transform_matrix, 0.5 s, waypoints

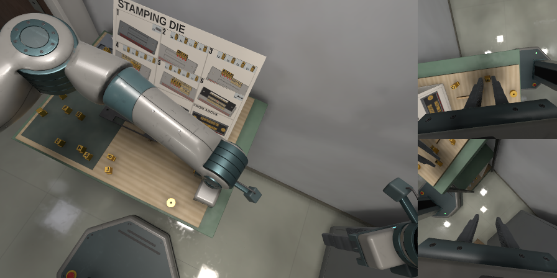R 511 -475 205, 0 1 -100, 61 -79 0, 50. L 495 -169 66, 0 0 -100, -100 -6 0, 25. Base. Camera 381 -155 717, 35 7 -94, 46 -88 10
right matrix: 0.789 0.614 0.003 0.511 0.614 -0.789 0.008 -0.475 0.007 -0.004 -1.000 0.205; gripper: 0.050
left matrix: 0.056 -0.998 -0.002 0.495 -0.998 -0.056 0.001 -0.169 -0.001 0.002 -1.000 0.066; gripper: 0.025
base: 0.000 0.000 0.000

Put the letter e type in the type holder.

left matrix: 0.064 -0.998 -0.003 0.495 -0.998 -0.064 0.002 -0.171 -0.003 0.002 -1.000 0.040
